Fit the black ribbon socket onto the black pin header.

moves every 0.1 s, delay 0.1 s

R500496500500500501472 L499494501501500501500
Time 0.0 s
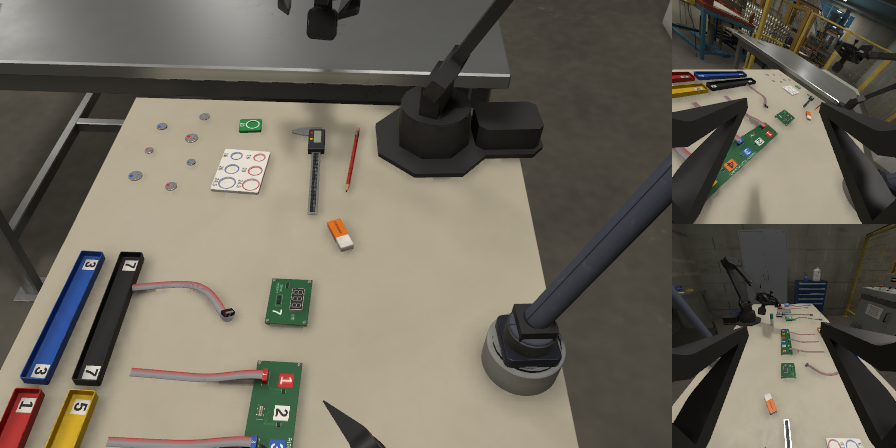C547 R490607444487507401401504513066 L486631312455509589581464545066

R498499494502497499500
R495503486506493496500
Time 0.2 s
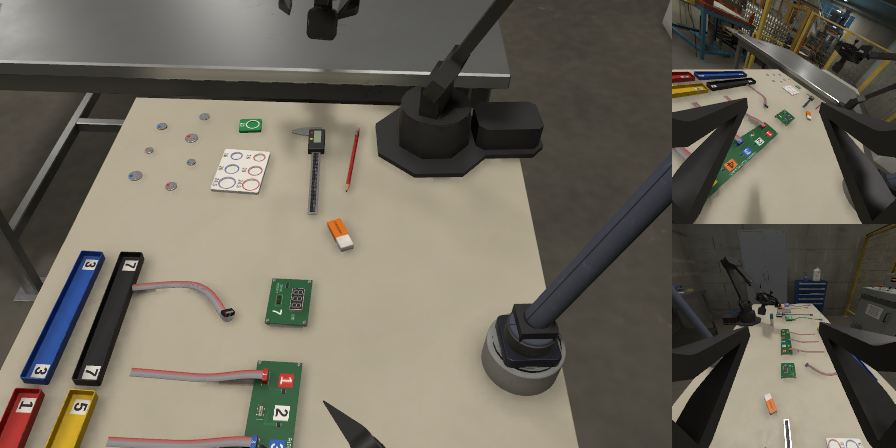C547 R490607444487508401401505513055 L486632312455509589581464545066

R491510474512487491500
R489516463518482488500
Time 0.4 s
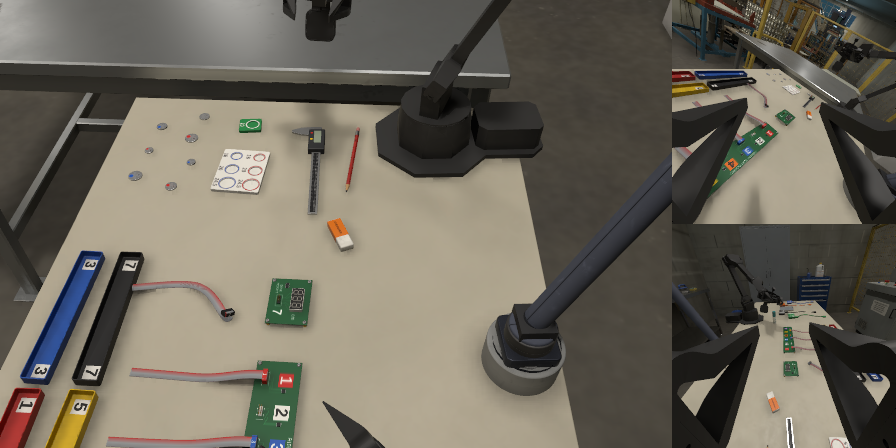C547 R489609441493513401401509508038 L486632312455509589581464545066

R487521456523479486500
R486523453526477486500
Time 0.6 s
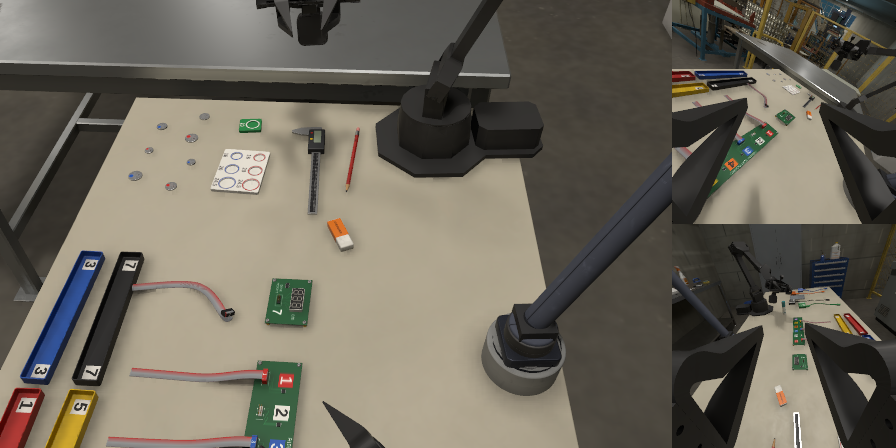C547 R488612434506524403402518499038 L486632312455509589581464545066

R485524453528477487500
R486525454529478489500
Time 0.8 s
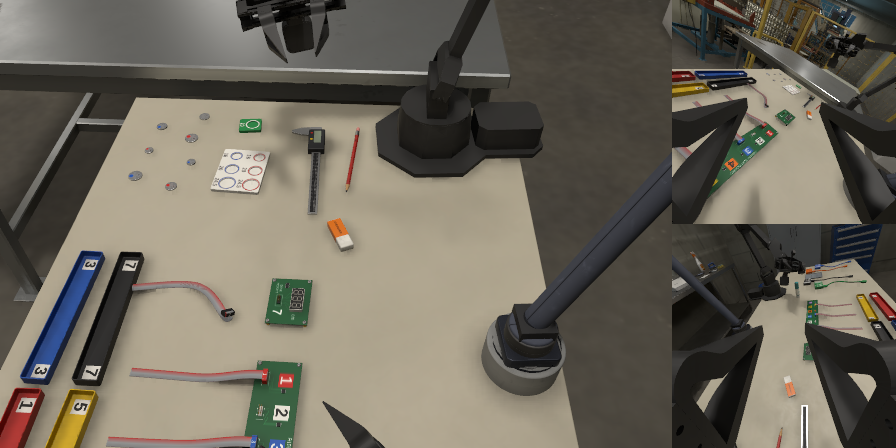C547 R486617427521537410405528489038 L486632312455509589581464545066

R486525456530478492500
R487526458531479494500
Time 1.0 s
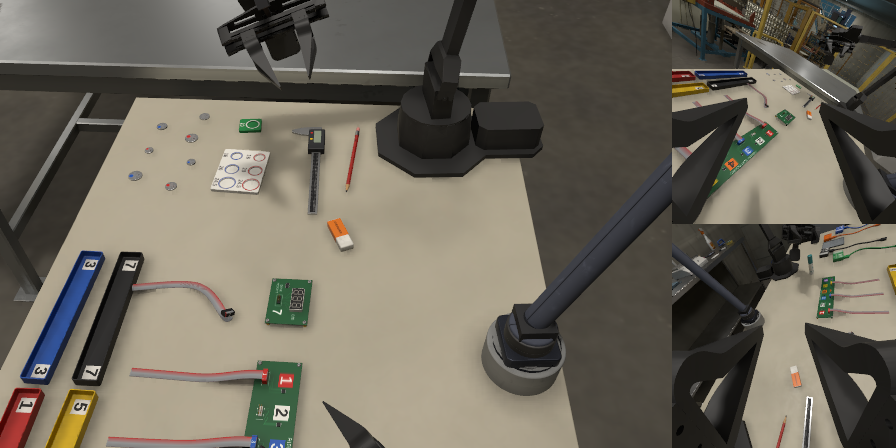C547 R484622420534550420409537484038 L486632312455509589581464545066

R487525460532479497500
R487524462533479499500
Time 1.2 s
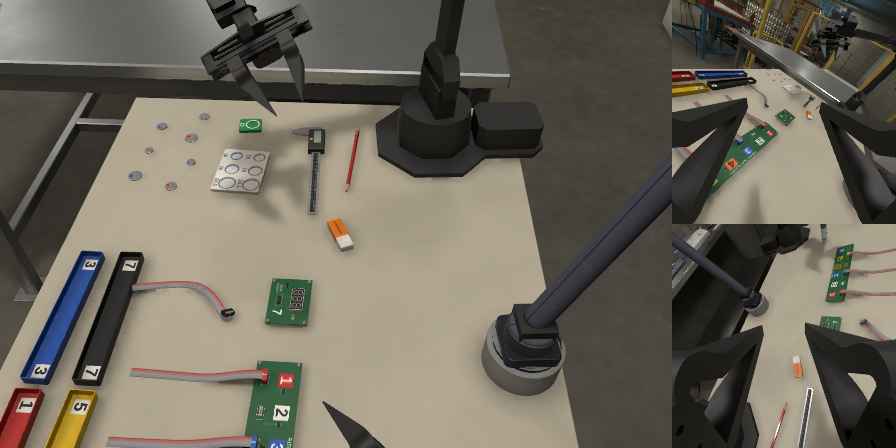C547 R482627414545561435412544481038 L486632312455509589581464545066

R487522464533480502500
R487522465533480505500
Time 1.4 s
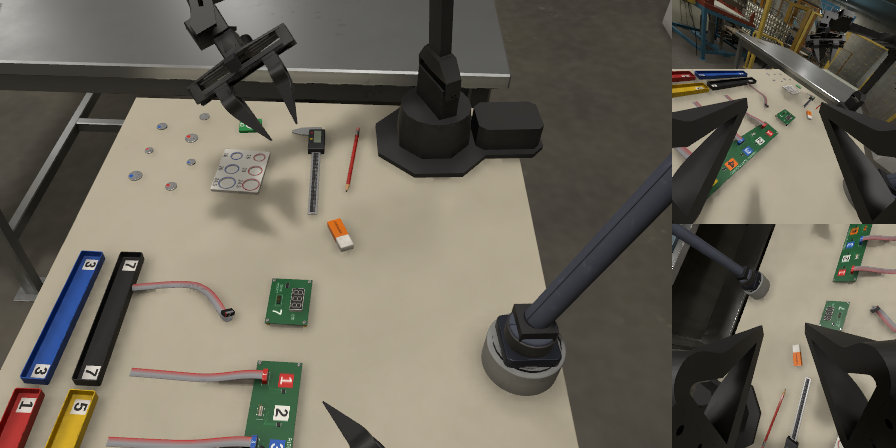C547 R480631408552571453415548480038 L486632312455509589581464545066

R486521467533481508500
R486521469533481511500
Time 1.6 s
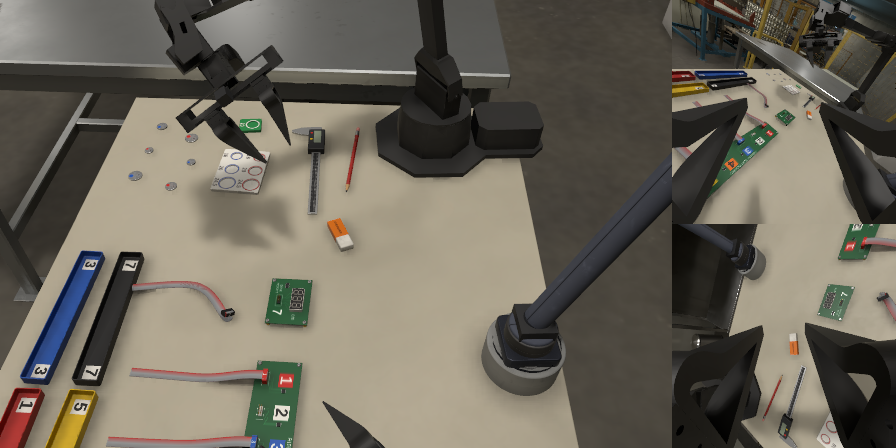C547 R478636403554580472416550480038 L486632312455509589581464545066

R486520471532482514500
R485520472531482517500
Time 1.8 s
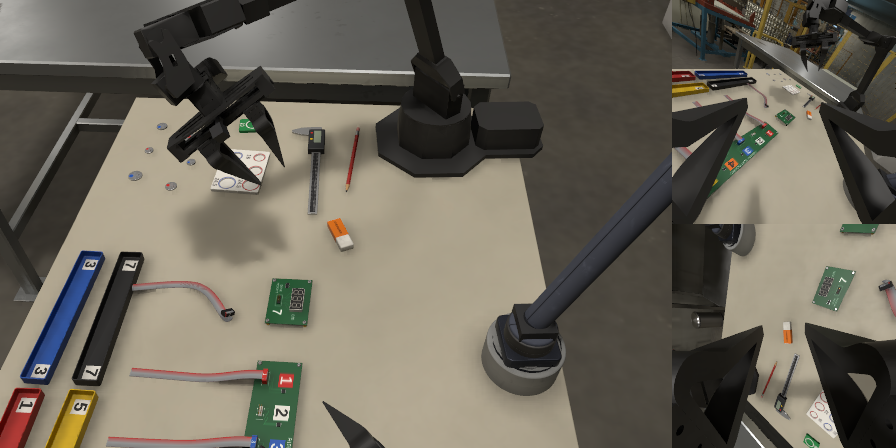C547 R476640398551586493415549480038 L486632312455509589581464545066

R485519473529482520500
R484517474527482523500
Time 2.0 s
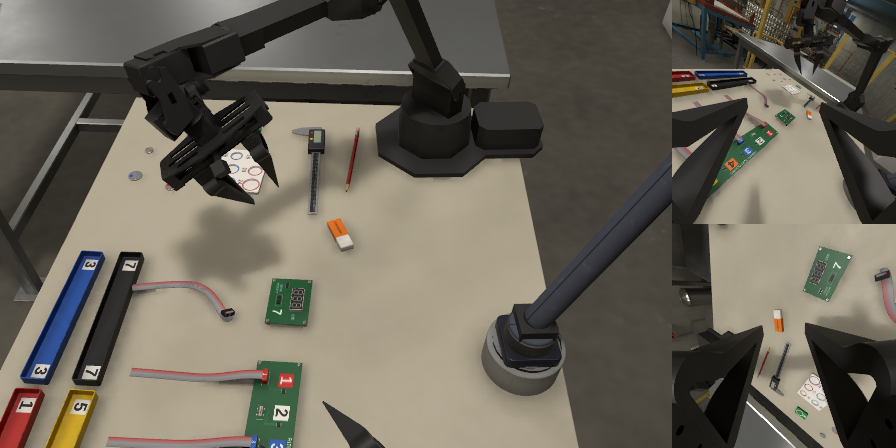C547 R474645394542590513413544479038 L486632312455509589581464545066

R484516476524482526500
R484515477522483529500
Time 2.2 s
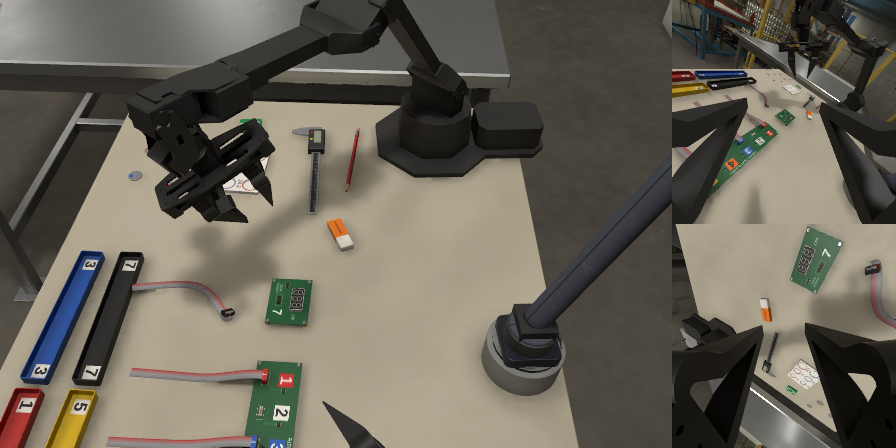C547 R471649391529591530410536477038 L486632312455509589581464545066

R484516479520482530500
R485517481518482532500
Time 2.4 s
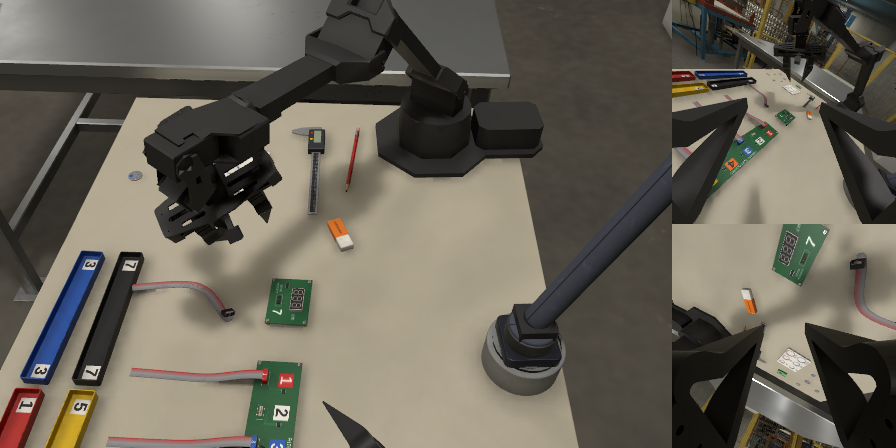C547 R469653388512590543408526472038 L486632312455509589581464545066

R484519481515482533500
R483521480512481535500
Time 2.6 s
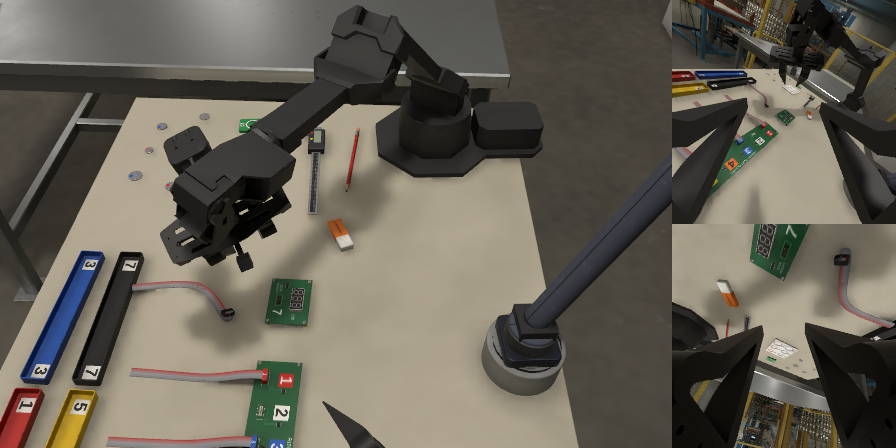C547 R467656385492586551407513464038 L486632312455509589581464545066

R483525480509484531500
R483527482505487525500
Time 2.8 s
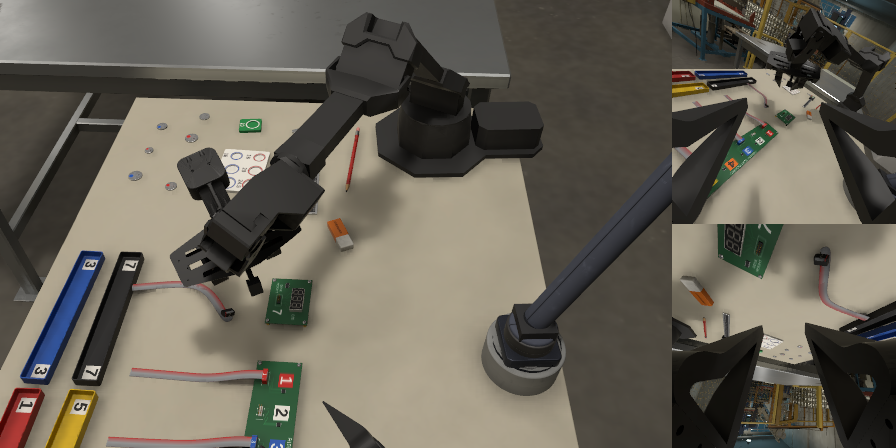C547 R464661381472579554410499456038 L486632312455509589581464545066

R484526488502491516500
R484523496500496509500
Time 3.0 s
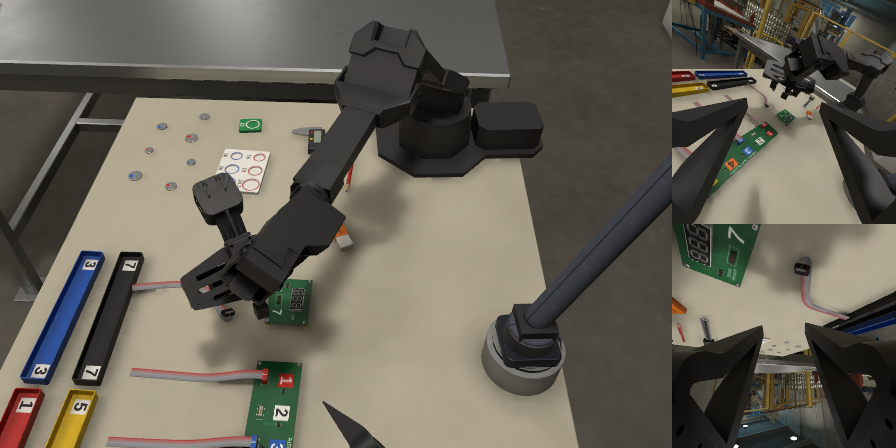C547 R462666379461575554414491450038 L486632312455509589581464545066

R486516501
R490509503
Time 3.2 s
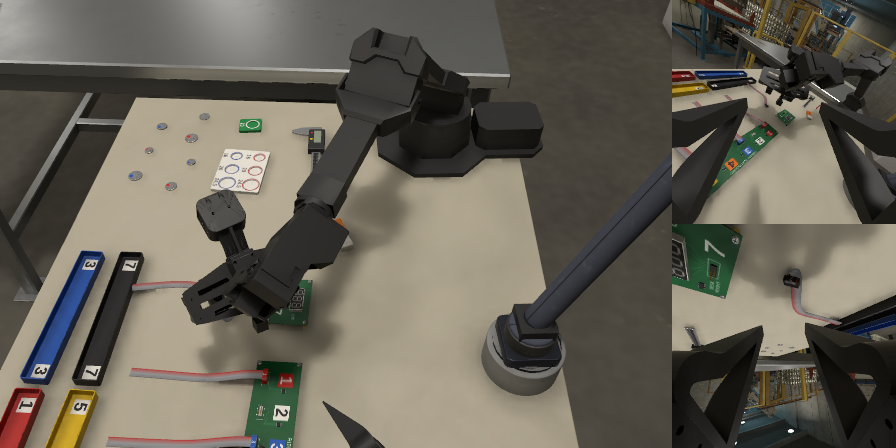C547 R461670378458574554415489449038 L486632312455509589581464545066

R491502503
hold
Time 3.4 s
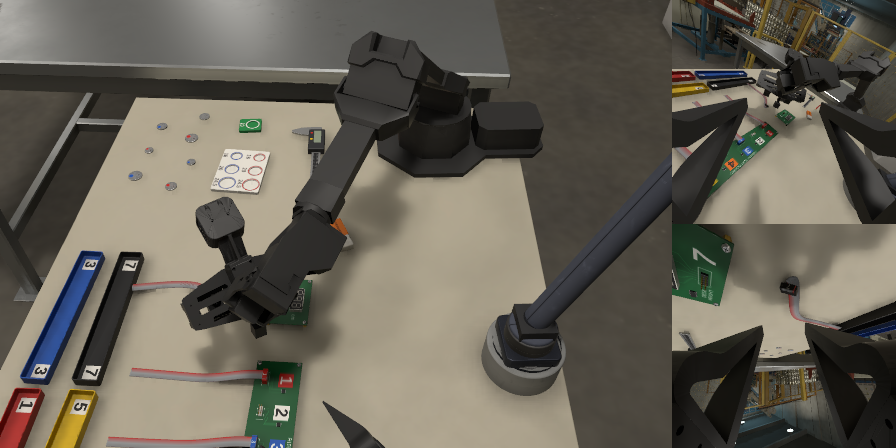C547 R460672379458573553415489449038 L486632312455509589581464545066

hold
R496494501499501502500
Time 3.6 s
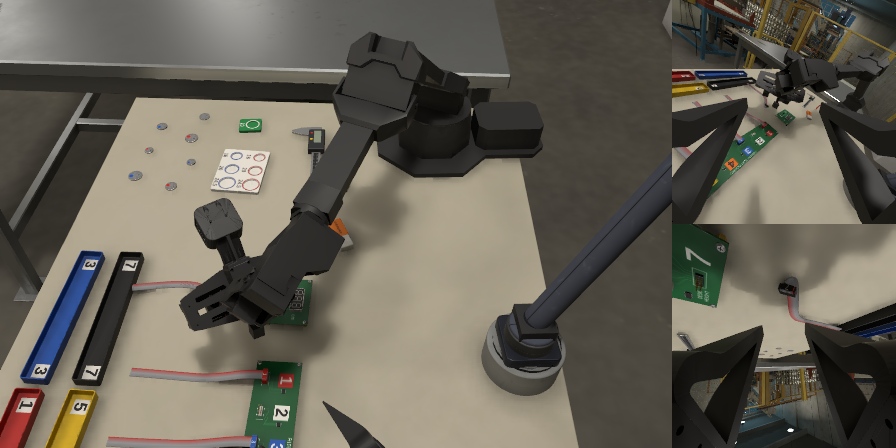C547 R460673379458573554415489449038 L486632312455509589581464545066

R496494501499501502488
R498493498495500505500
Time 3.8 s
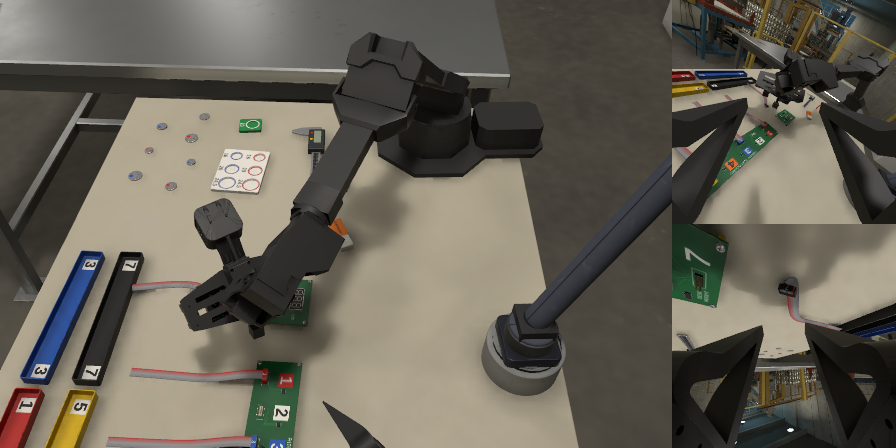C547 R459673379458573554415489449035 L486632312455509589581464545066

R501493494490498510500
R502494490484496515500
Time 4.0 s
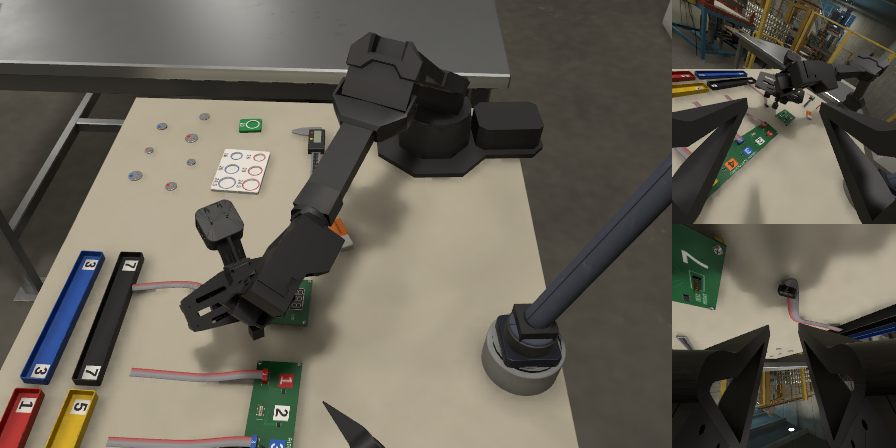C547 R459675380457573553415486450026 L486632312455509589581464545066

R503492487480494518500
R502494487481493517500
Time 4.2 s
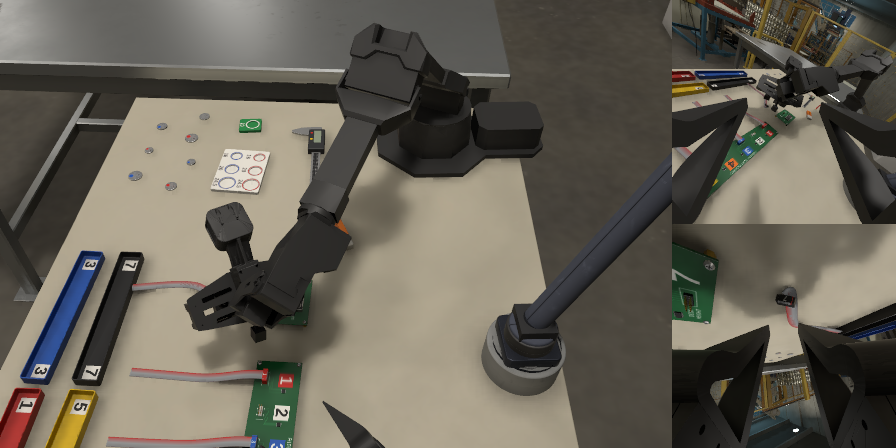C547 R460677378449573546417474450026 L486632312455509589581464545066

R500497490485494513500
R495498494490496509500
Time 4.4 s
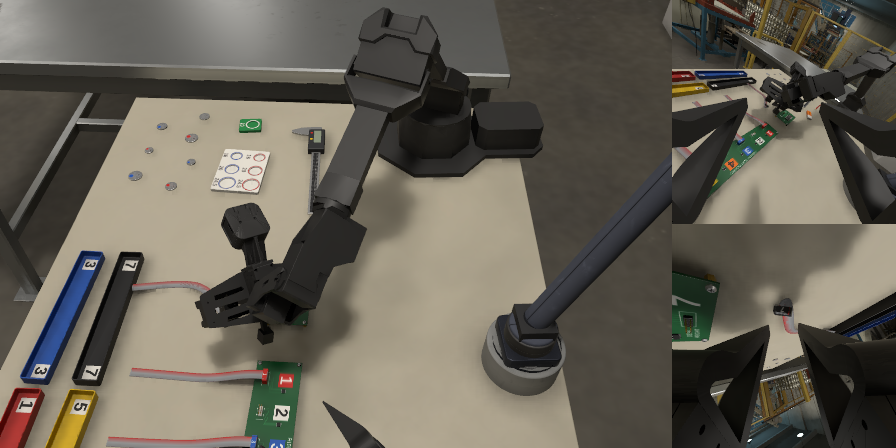C547 R460679377443573538421464450026 L486632312455509589581464545066

R491499496
R491497497496500504500
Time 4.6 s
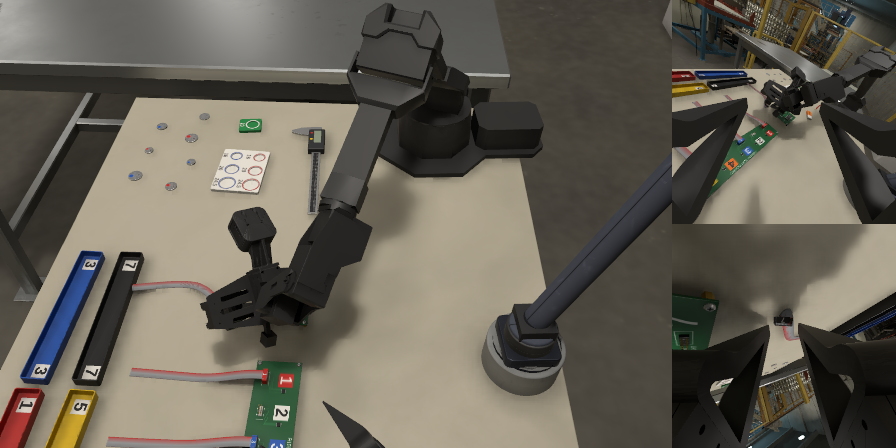C547 R460681377440572535423461450026 L486632312455509589581464545066

R492495498
R493495500
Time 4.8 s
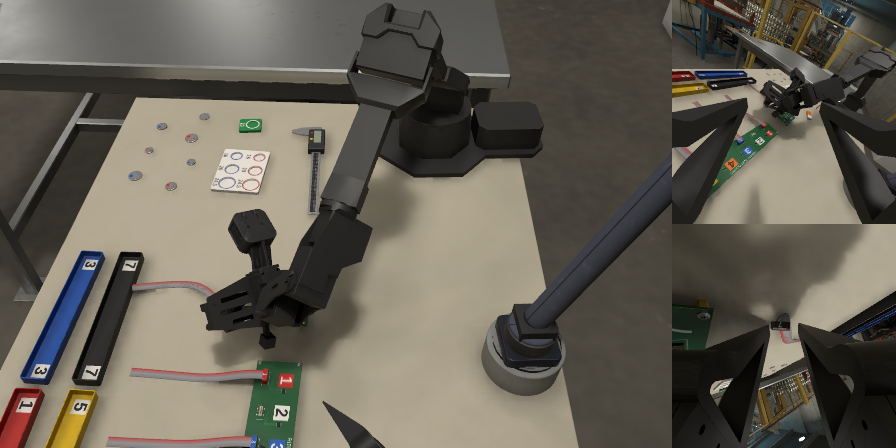C547 R459681377440572535423460450026 L486632312455509589581464545066

hold
hold
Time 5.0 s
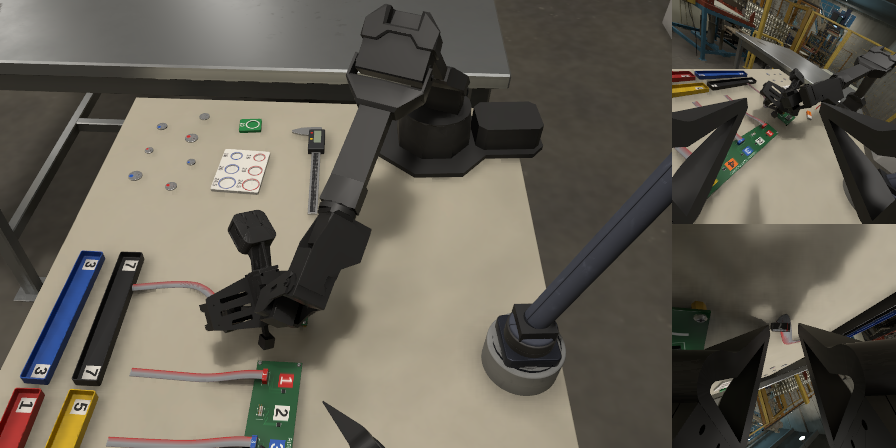C547 R459682377440572535423460450026 L486632312455509589581464545066

R495492498
R498489497497500502500
R500485496496499502500
R501484495
hold
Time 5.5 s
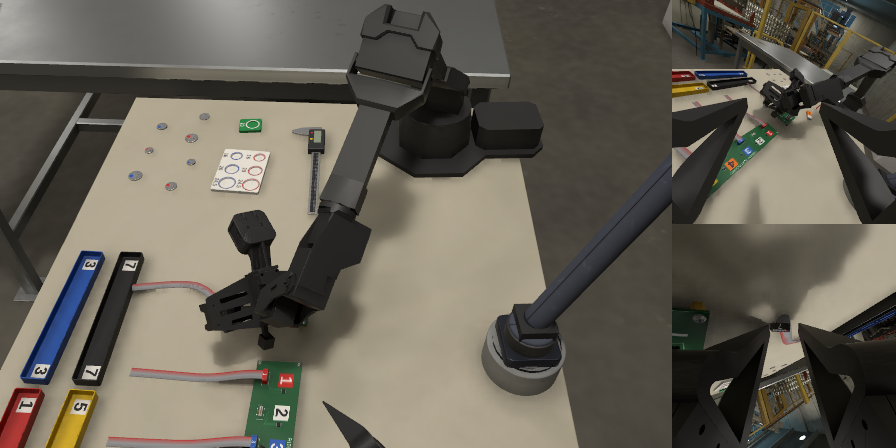C547 R459682377439572534424460450026 L486632312455509589581464545066

hold
R501484495496500502474
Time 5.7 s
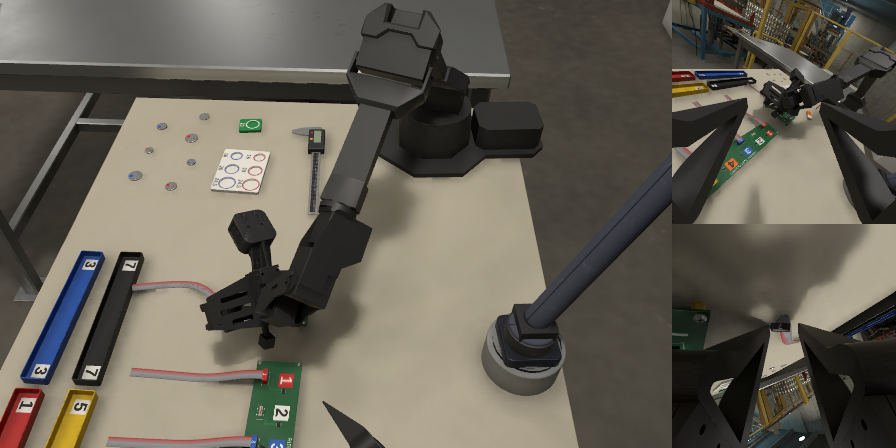C547 R459682377439572534424459450026 L486632312455509589581464545066

hold
hold
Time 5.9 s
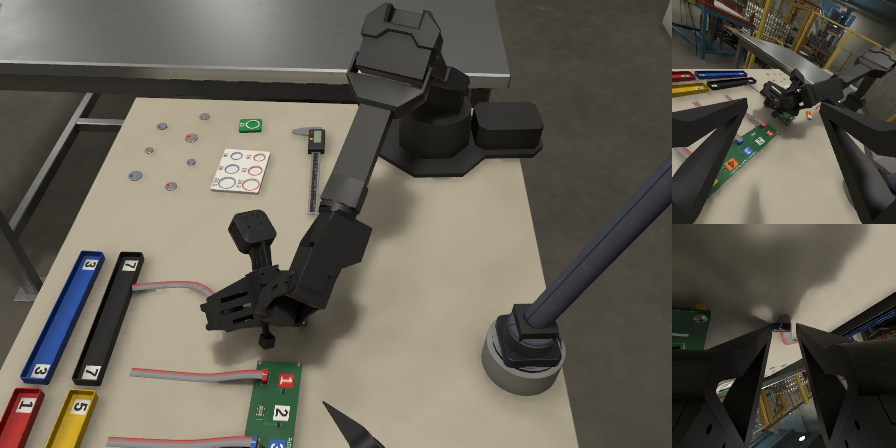C547 R459682377439572534424459450017 L486632312455509589581464545066

hold
hold
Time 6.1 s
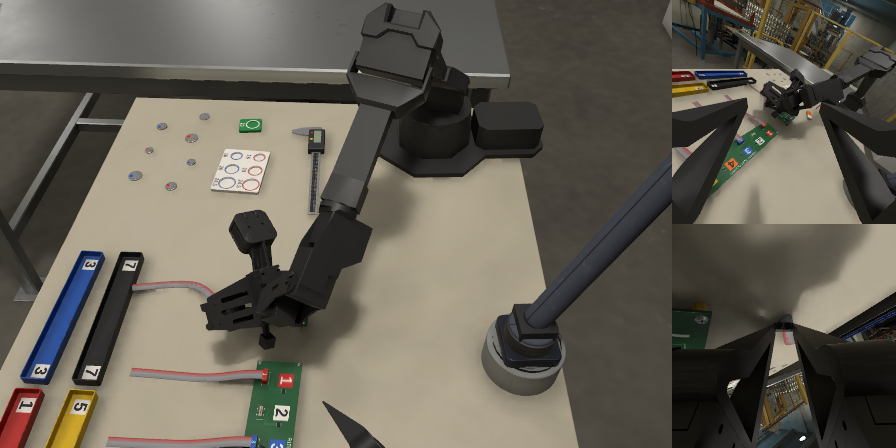C547 R459682377439572534424459450016 L486632312455509589581464545066

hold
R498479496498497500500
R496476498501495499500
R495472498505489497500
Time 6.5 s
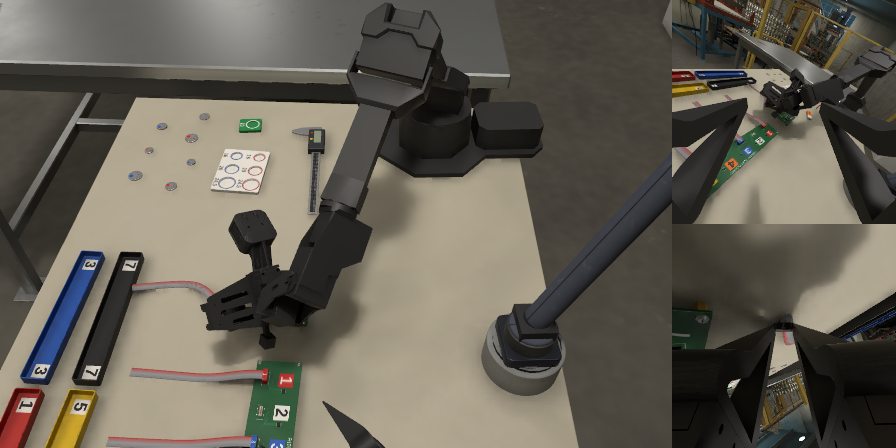C547 R459681377440572534424461447016 L486632312455509589581464545066

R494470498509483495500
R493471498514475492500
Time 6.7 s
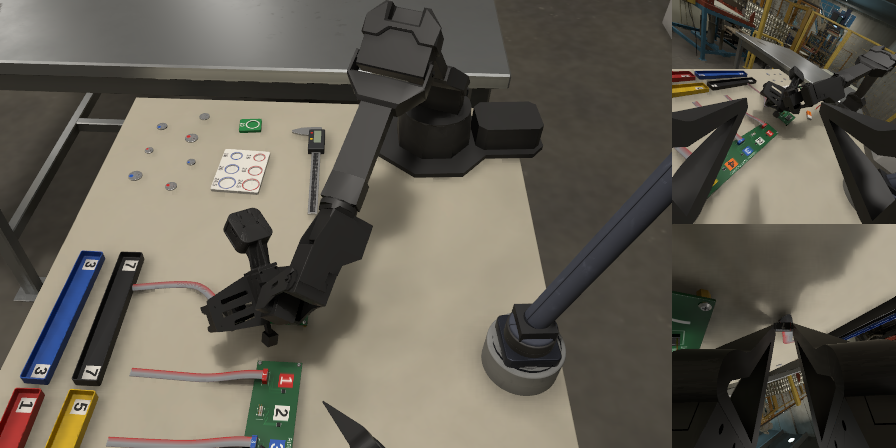C547 R459680377439572533428468439016 L486632312455509589581464545066

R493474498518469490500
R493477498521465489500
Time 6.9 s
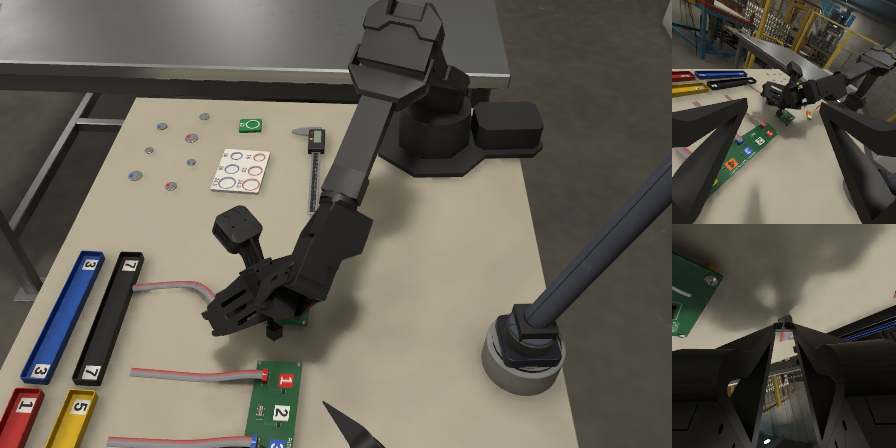C547 R459678377439573532438480424017 L486632312455509589581464545066

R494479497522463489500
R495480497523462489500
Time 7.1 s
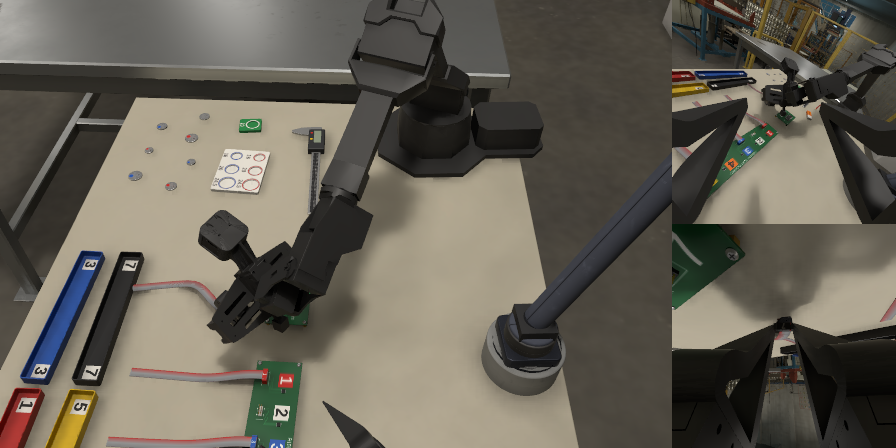C547 R459678377438573529454497411017 L486632312455509589581464545066

R496481497523462489500
R496482497523462490500
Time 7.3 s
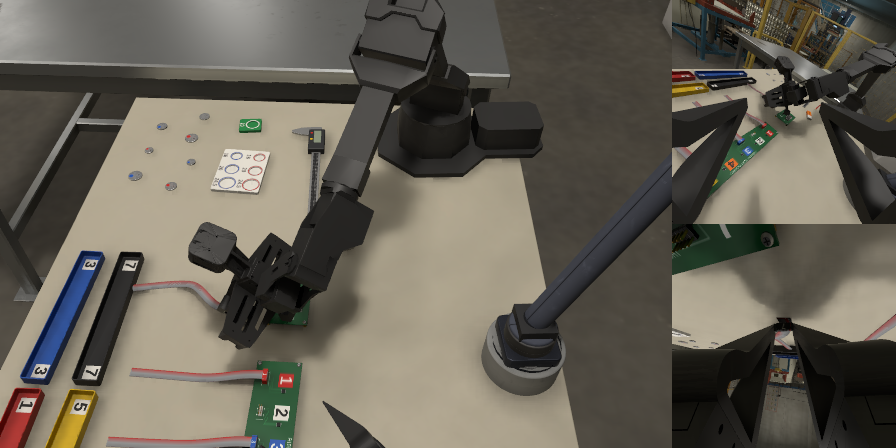C547 R459678376438574527476514404016 L486632312455509589581464545066

R497482497523462490500
R499482496523461491500
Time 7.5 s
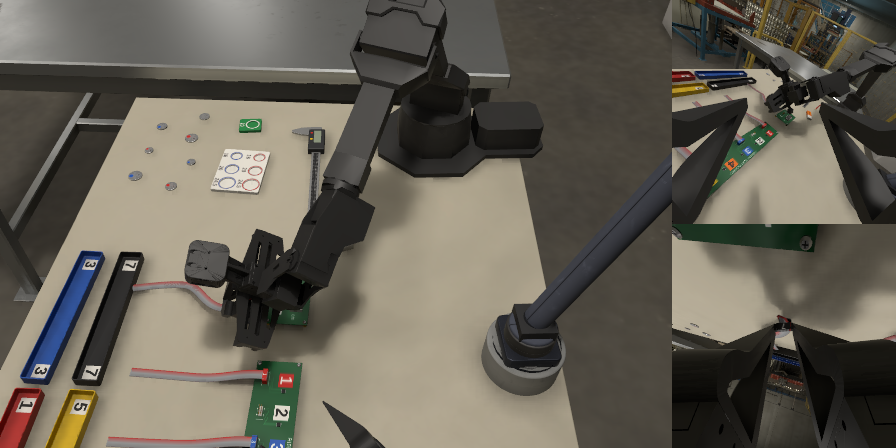C547 R459678376438574524499530405016 L486632312455509589581464545066

R502482495523460492500
R503483495523460493500
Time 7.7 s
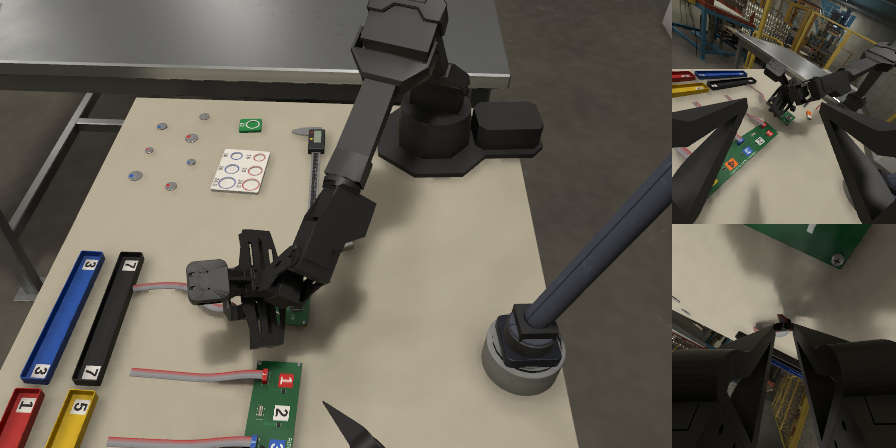C547 R460678376437575522522543413016 L486632312455509589581464545066

R503483495524460493500
R504483495524460493500
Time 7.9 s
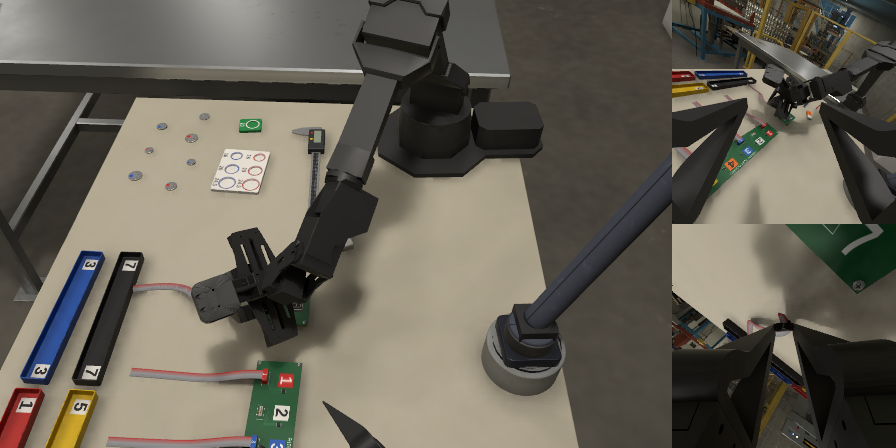C547 R460678376437575519543554427016 L486632312455509589581464545066

R505483495524460494500
R505483495523460494500
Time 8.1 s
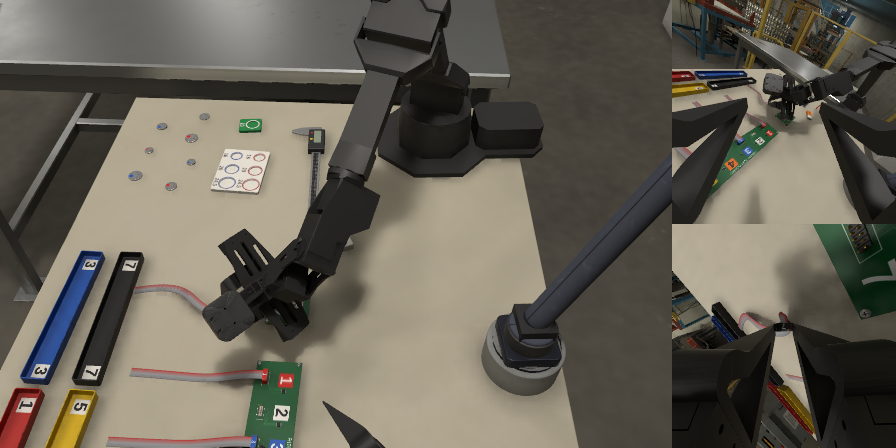C547 R461678376437576517560561448016 L486632312455509589581464545066

R506484495523460495500
R506484496524459495500
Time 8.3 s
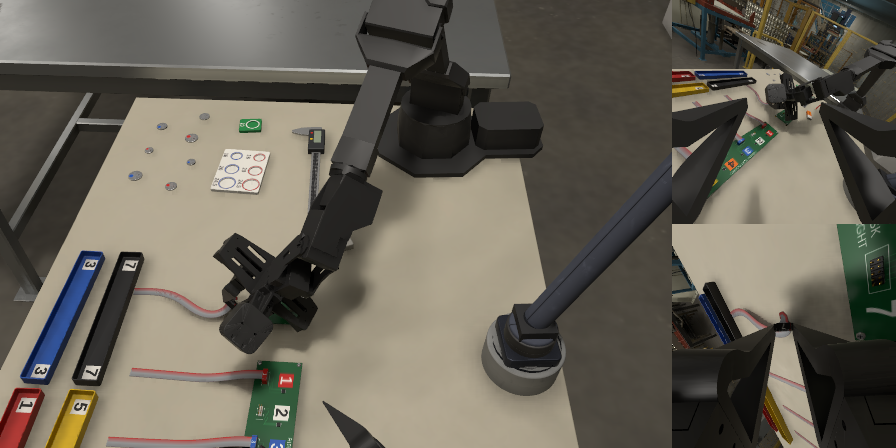C547 R462679376437576514572564473016 L486632312455509589581464545066

R506484497524459496500
R507484498524459497500
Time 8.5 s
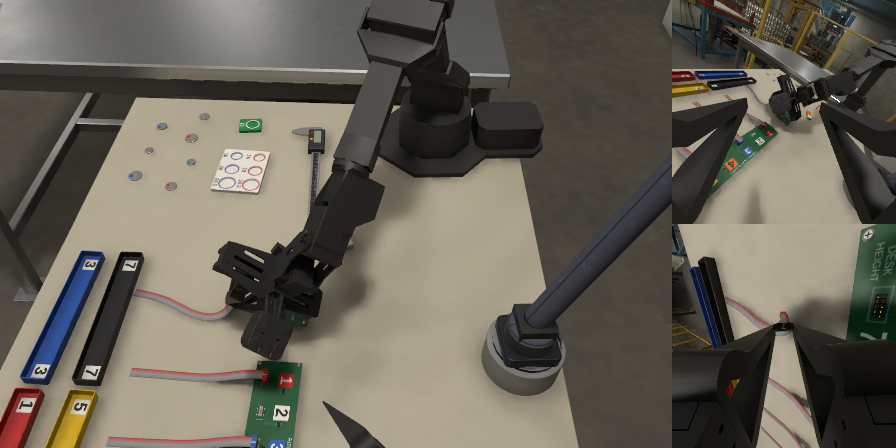C547 R463679377437577512577563500016 L486632312455509589581464545066

R507485498523459497500
R508485499523459497500
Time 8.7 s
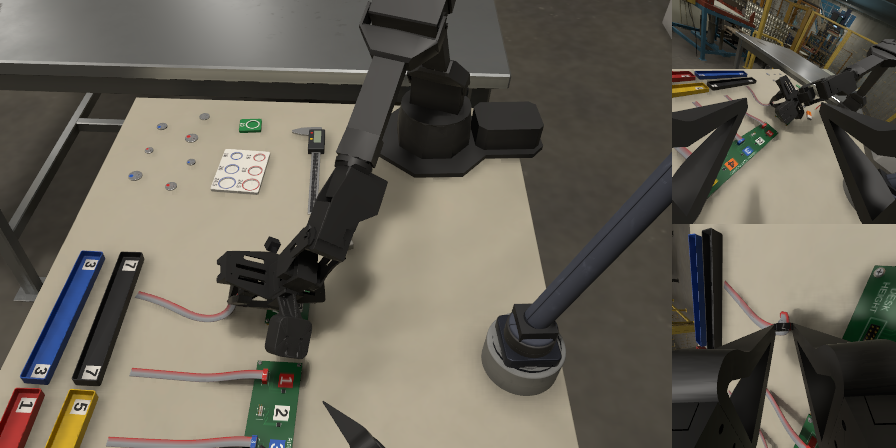C547 R464679377437577509576559527016 L486632312455509589581464545066

R508486499524459498500
R508486499524459499500
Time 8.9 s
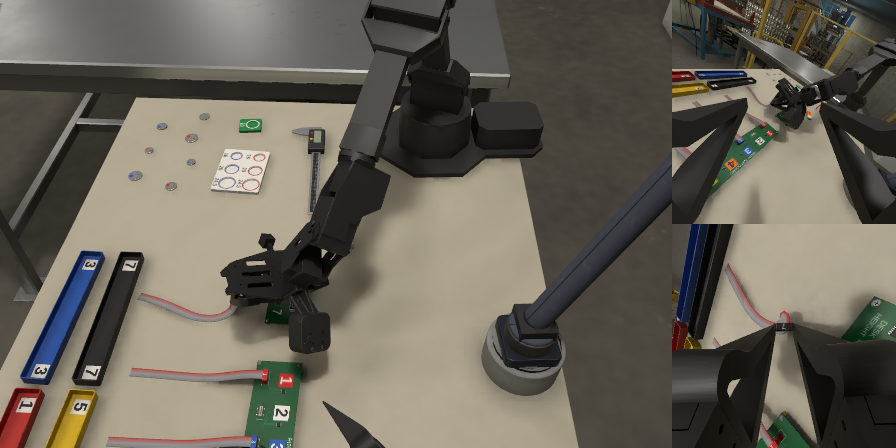C547 R465679378438578507569550553016 L486632312455509589581464545066

R508486499524459499500
R509485500524458499500
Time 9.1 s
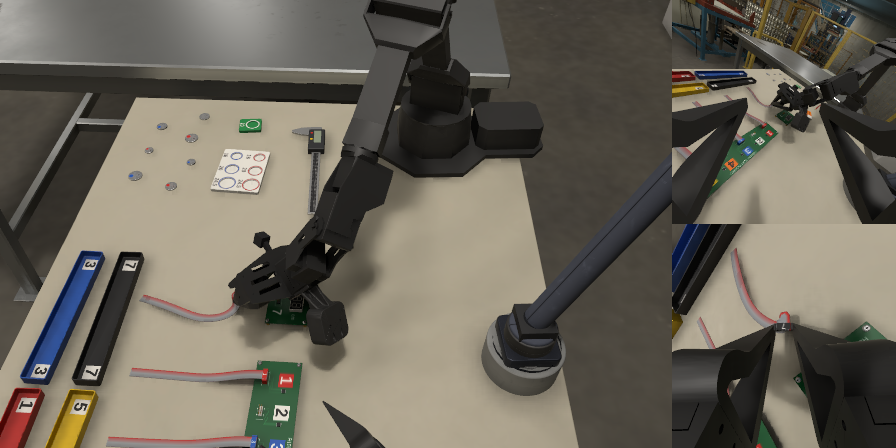C547 R466680379438578505555539574016 L486632312455509589581464545066

R510485500523459499500
R511484501520463500500
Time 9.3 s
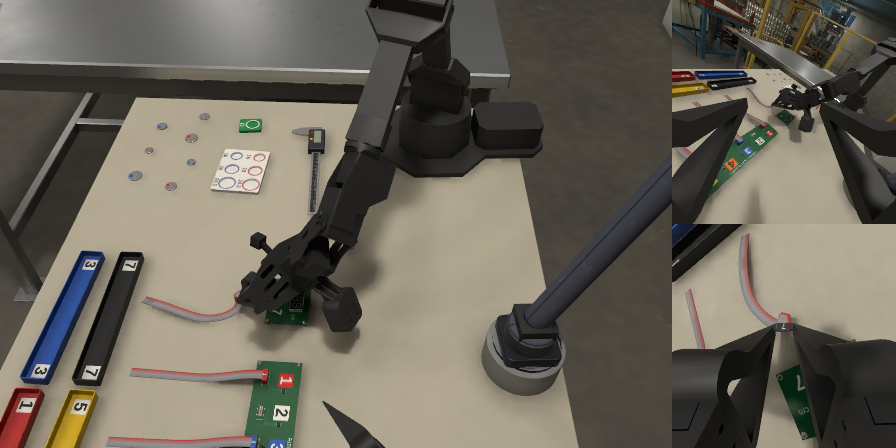C547 R468679380438579502536526590016 L486632312455509589581464545066

R511483500516470501500
R513482500510479501500
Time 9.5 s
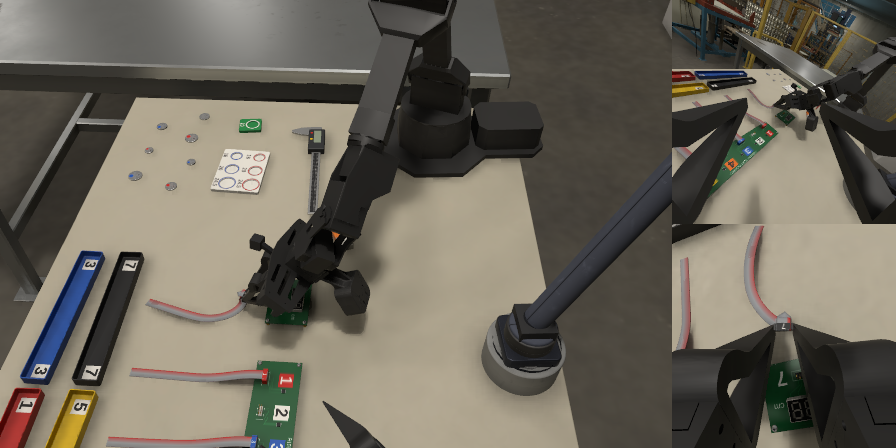C547 R469679381439579500519514597016 L486632312455509589581464545066

R515481499504487501500
R514482498
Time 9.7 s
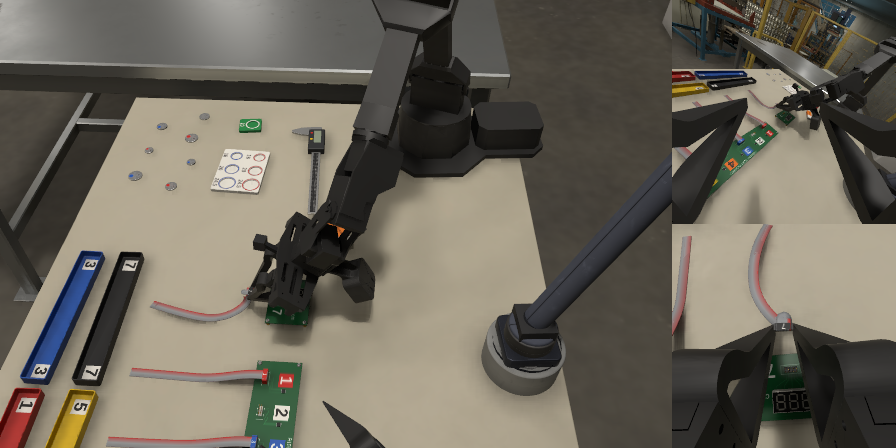C547 R471678381439579499510509599016 L486632312455509589581464545066

R512484496
R508485496
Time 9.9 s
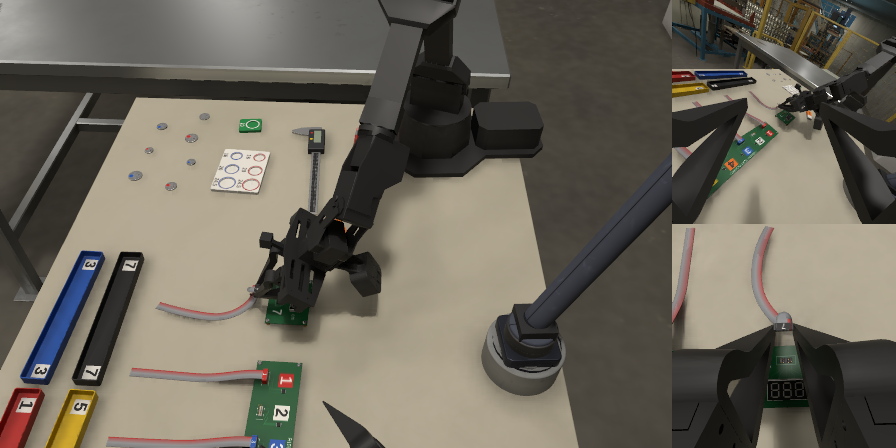C547 R473678381439579498508508599016 L486632312455509589581464545066

R505486496
hold
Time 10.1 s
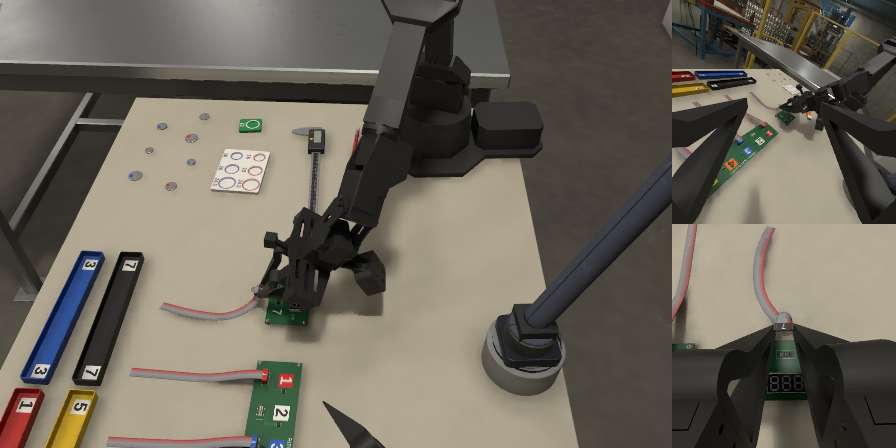C547 R474678381439579498508508599016 L486632312455509589581464545066

R502486496
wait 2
R501484495495501499500
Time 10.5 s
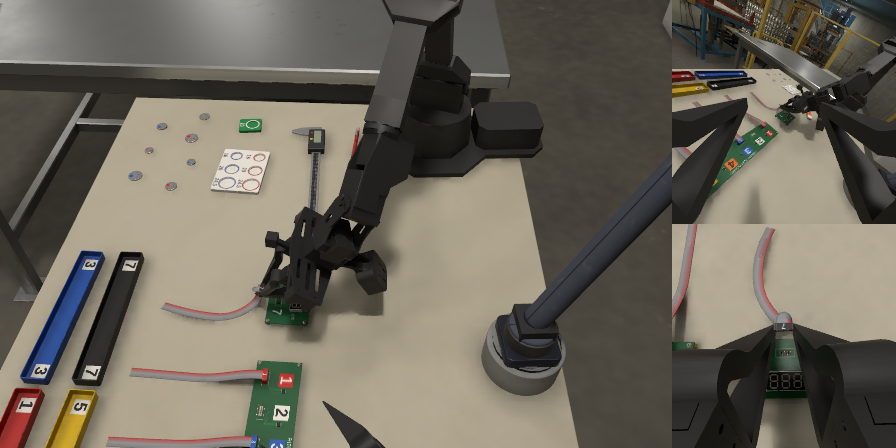C547 R474677381439579498508508599016 L486632312455509589581464545066

R501483494493502496500
R505484494493501494500
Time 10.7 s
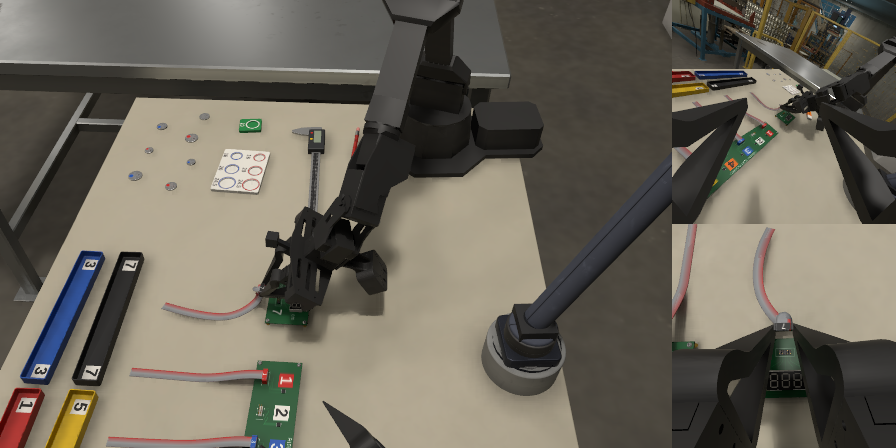C547 R475677382440580498509509599016 L486632312455509589581464545066

R508486495494501494500
R510487495
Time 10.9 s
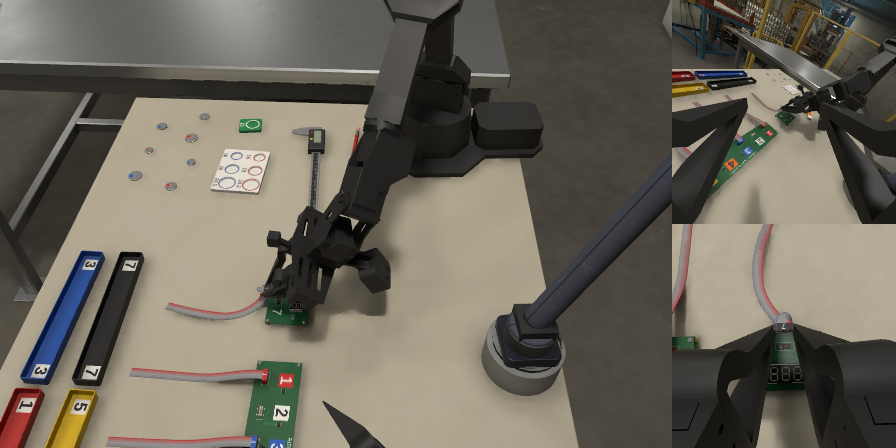C547 R476678382444583497509510599016 L486632312455509589581464545066

R511489495
R510495496497499500500
